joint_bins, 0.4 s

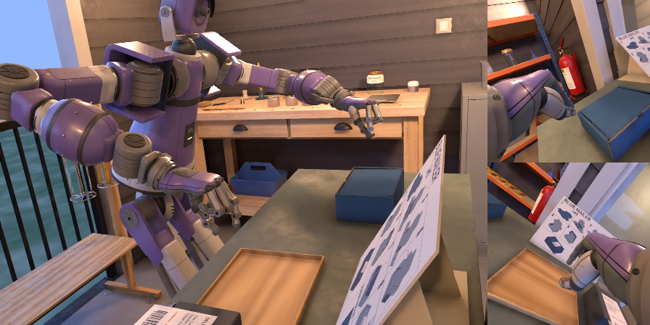R joints 90 113 -98 124 5 -10 82, 387 -449 133, 40 0 -92, 92 2 40, 19, tips 15 23 124, 16 71 125, 6 43 74, -10 40 66. L joints 73 61 -63 113 37 -27 54, 561 136 161, 35 -42 -84, -84 25 -48, 0, tips 15 -39 125, 17 -50 125, 6 -44 73, -10 -40 65. Torso joints 468. Base. Camera 763 -1093 468, -43 86 -28, 90 41 -11

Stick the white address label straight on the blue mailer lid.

166 145 97 81 117 188 123 52 128 128 128 128 128 128 128 128 128 128 128 128 174 122 83 110 181 138 68 0 128 128 128 128 128 128 128 128 128 128 128 128 128 128 128 128
